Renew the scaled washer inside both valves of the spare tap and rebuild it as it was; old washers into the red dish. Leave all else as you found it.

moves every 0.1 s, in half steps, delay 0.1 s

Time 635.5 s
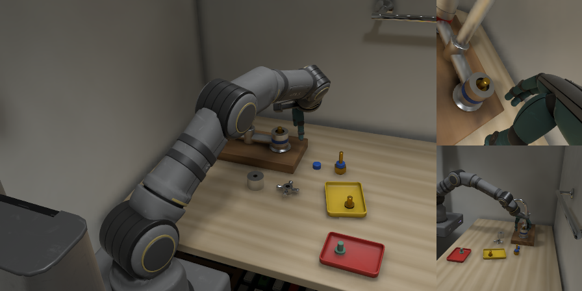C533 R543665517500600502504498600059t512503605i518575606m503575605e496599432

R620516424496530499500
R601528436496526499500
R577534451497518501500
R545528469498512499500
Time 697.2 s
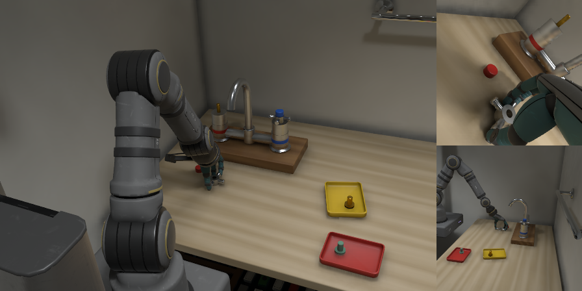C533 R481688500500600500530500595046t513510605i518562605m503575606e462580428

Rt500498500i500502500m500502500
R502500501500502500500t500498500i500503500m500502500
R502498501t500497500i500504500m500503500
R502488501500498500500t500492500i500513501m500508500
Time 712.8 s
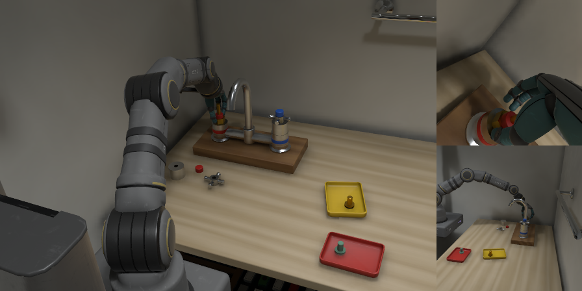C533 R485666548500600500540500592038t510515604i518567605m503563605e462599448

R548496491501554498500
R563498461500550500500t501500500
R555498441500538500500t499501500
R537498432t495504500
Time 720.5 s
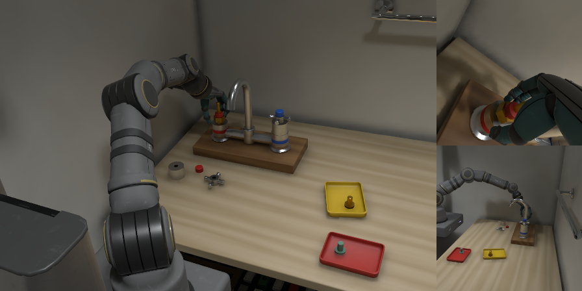C533 R483666546500600500569500572039t512515604i518565605m503568606e451601449

R538500524i500499500
R563500490
R568498463
R555498441
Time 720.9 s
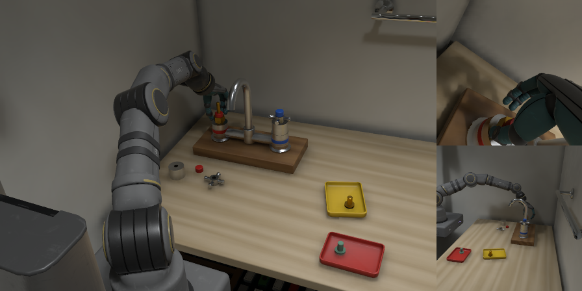C533 R488666549500600500569500573036t514514604i518563605m504563605e455607453

R535498438
R497498471t497507500
R463496508t499503500
R460496524t500501500
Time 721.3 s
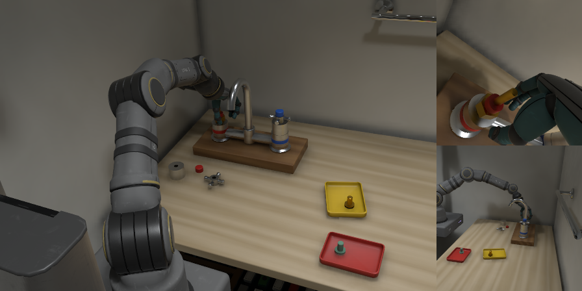C533 R492666542500600500569500573036t512515604i518563605m504563605e455599448

hold
R490498509
hold
hold
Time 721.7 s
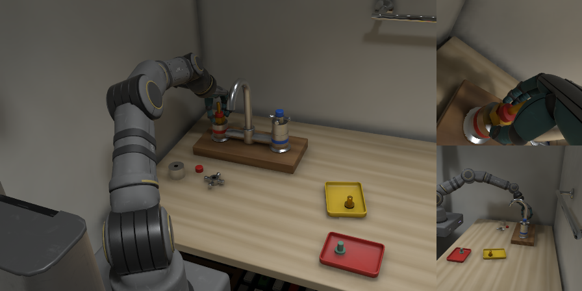C533 R487666545500600500569500573035t513515604i518563605m504563605e453602449

hold
Rt500502500i500497500m500497500
Rt500505500i500495500m500495500
Ri500495500
Rt500504500i500495500m500495500
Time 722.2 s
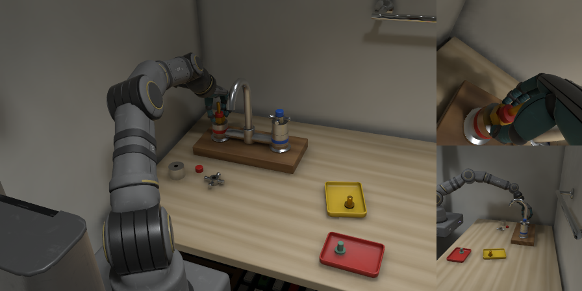C533 R487666545500600500569500573030t513518604i518560605m504560605e453602450

Rt500504500i500495500m500495500
Rt500502500i500498500m500499500
Rt501507498i500496498m500499499
Rt501512497i500494498m500498499
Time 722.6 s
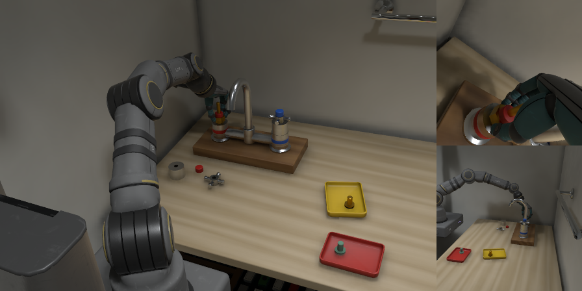C533 R487666545500600500569500573026t513519605i518558606m504557606e453602450

Rt501512497i500493498
Rt500509498m500497499
hold
hold
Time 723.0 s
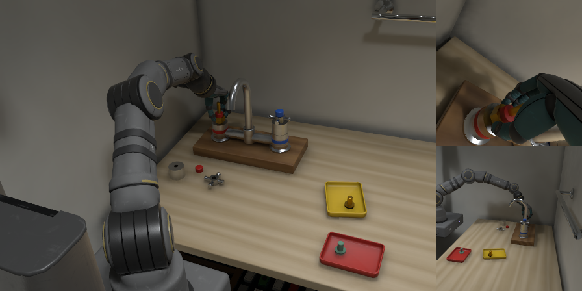C533 R487666545500600500569500573024t513521604i518557605m504558605e453602450

R501496498i499494499
R503490499
R503488499
hold
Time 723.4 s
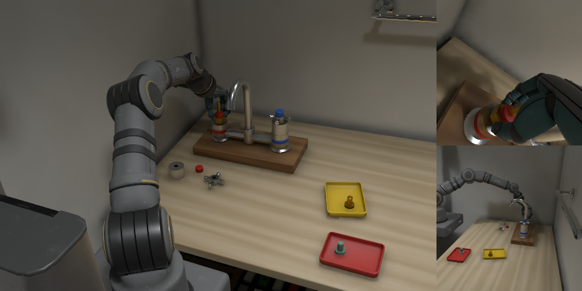C533 R487665545500600500569500573024t513521604i518557605m504558605e453602449

hold
hold
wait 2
R500486500
R501474498
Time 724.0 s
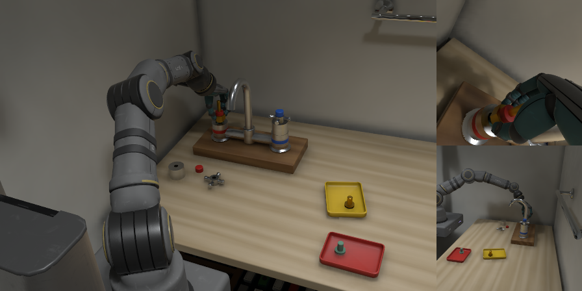C533 R488664545500600500569500573024t512521604i518557605m504558605e453601449

R499462497
R494458492
R476468477t501510498i500493498m500496499
R454480456t501511498i500492498
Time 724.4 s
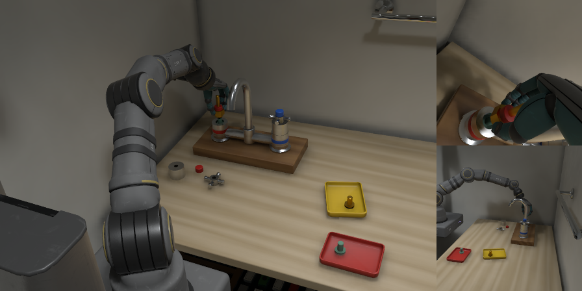C533 R487659545500600500569500573024t512521604i518557605m503558605e453600448

R433490432t502512497m500495498e442438441
R419496410i499492498
R419498393t502513497i499491498m500494499
R427498381t501513497
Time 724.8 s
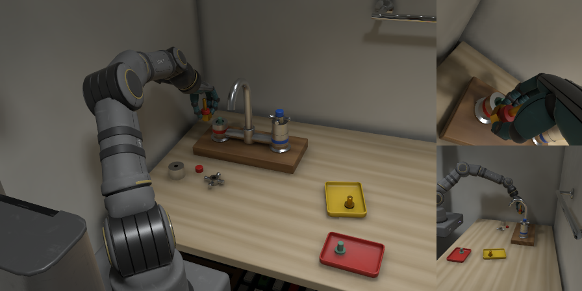C533 R477658535500600500569500573023t513521604i518557605m503557605e446592441

R450498372
R477502367
R512514369
R543532377
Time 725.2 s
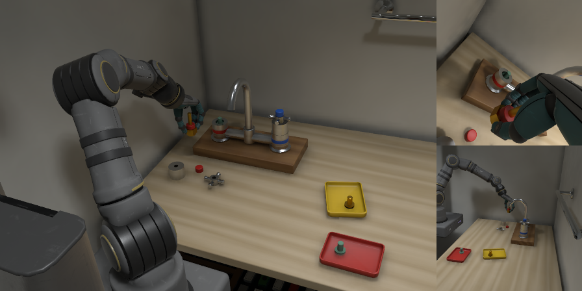C533 R469658516500600501569499573023t513521604i518556605m503556606e441580425

R569554393
R584572411
R594582427
R598588439
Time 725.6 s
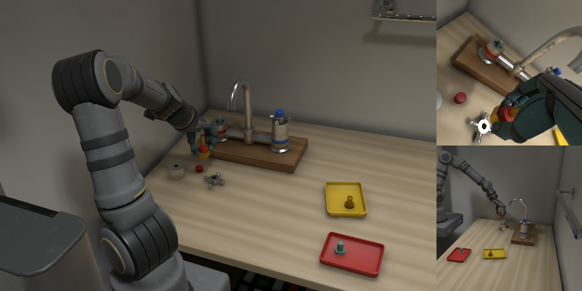C533 R479666499500600501569500573023t513521604i518556605m503556606e444575416

R599590448
R594590457
R573578468
R547562481
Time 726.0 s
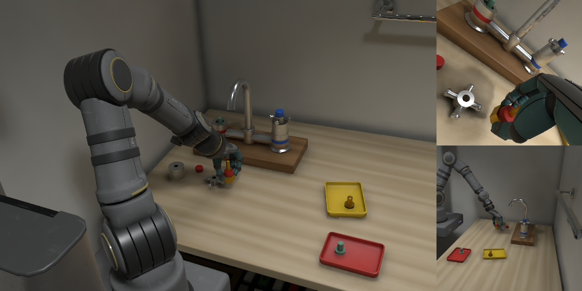C533 R494680491500600500569500573023t513521604i518556605m503556606e447577422

R525538490
hold
hold
hold
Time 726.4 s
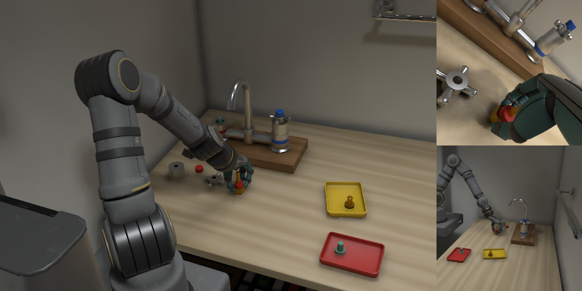C533 R498686490500600500569500573023t513521604i518556605m503556606e449581428

R502500501
hold
Rt500510497i499494498m501496498
R502500501500502500500t500504499i500498499m500499499
R502500501500504500500t500499500i500501500m500501500
Rt500499500i500502500m500502500
R500500500t500498500i500502500m500502500
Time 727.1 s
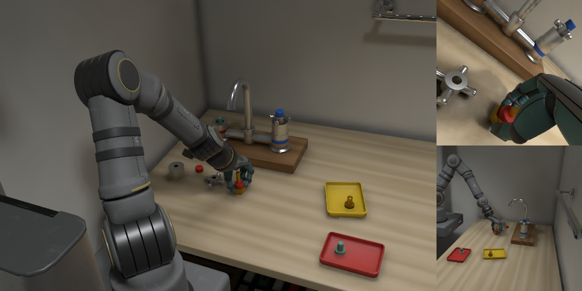C533 R498686490500600500569500572025t513520604i518557605m503557605e448581429

Rt500498500i500502500m500503500
R500498500t500495500i500506500m500506500
R500486500500498500500t500494500i500507500m500507500
R495468502500496500500t500496500
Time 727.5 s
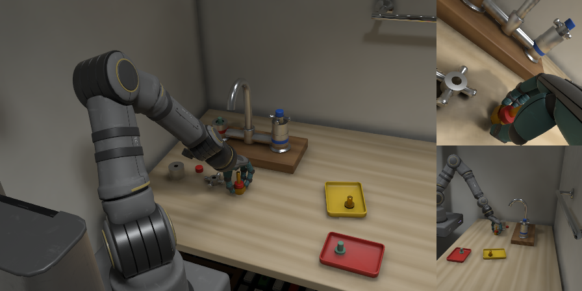C533 R498686490500600500570500571030t513517604i518560605m503560605e448581429

R476440508
R451416519
R425404531500502500500
R406404543
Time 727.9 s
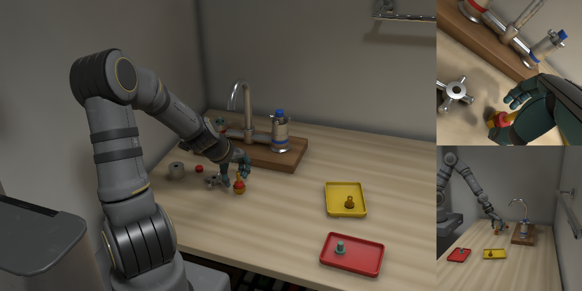C533 R495679491500600500569500573040t513513604i518566605m503566605e448577423

R395416558500504500500
R392430572
R400452592500504500500
R415472610
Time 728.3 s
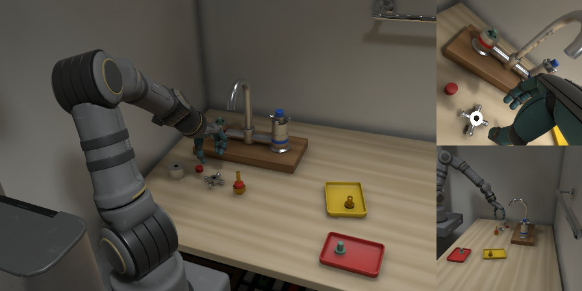C533 R480665499500600500570500571040t513513604i518566605m503566605e444575416

R447490628500504500500
R484498636499504502500
R524502638
R555504632501504503500
